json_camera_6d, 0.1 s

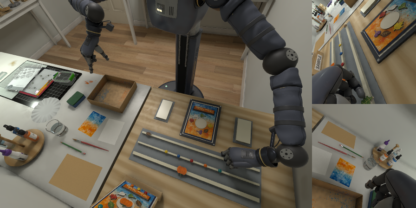R -286 -196 726, 11 55 83, -60 70 -38, 65, tips 15 -8 124, 15 99 126, 6 44 74, -10 40 66, -21 39 59. L 323 245 622, 4 65 76, 94 24 -25, 6, tips 18 -31 107, 18 -60 108, 6 -43 72, -10 -40 64, -21 -39 58. Base. Camera 705, -11 -55 -83
{"right": {"position": [-0.286, -0.196, 0.726], "rotation": [0.792, 0.457, -0.405, -0.601, 0.701, -0.384], "gripper": 0.065, "thumb": [0.015, -0.008, 0.124], "index": [0.015, 0.099, 0.126], "middle": [0.006, 0.044, 0.074], "ring": [-0.010, 0.040, 0.066], "little": [-0.021, 0.039, 0.059]}, "left": {"position": [0.323, 0.245, 0.622], "rotation": [0.341, -0.724, 0.600, 0.939, 0.236, -0.250], "gripper": 0.006, "thumb": [0.018, -0.031, 0.107], "index": [0.018, -0.060, 0.108], "middle": [0.006, -0.043, 0.072], "ring": [-0.010, -0.040, 0.064], "little": [-0.021, -0.039, 0.058]}, "base": [0.000, 0.000, 0.000]}

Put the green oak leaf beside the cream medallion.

{"right": {"position": [-0.286, -0.197, 0.727], "rotation": [0.792, 0.457, -0.405, -0.601, 0.701, -0.385], "gripper": 0.065, "thumb": [0.015, -0.008, 0.124], "index": [0.015, 0.103, 0.124], "middle": [0.006, 0.044, 0.074], "ring": [-0.010, 0.040, 0.065], "little": [-0.021, 0.039, 0.059]}, "left": {"position": [0.304, 0.222, 0.631], "rotation": [0.243, -0.743, 0.624, 0.969, 0.150, -0.198], "gripper": 0.000, "thumb": [0.018, -0.035, 0.105], "index": [0.019, -0.054, 0.105], "middle": [0.006, -0.043, 0.069], "ring": [-0.010, -0.040, 0.061], "little": [-0.020, -0.039, 0.055]}, "base": [0.000, 0.000, 0.000]}
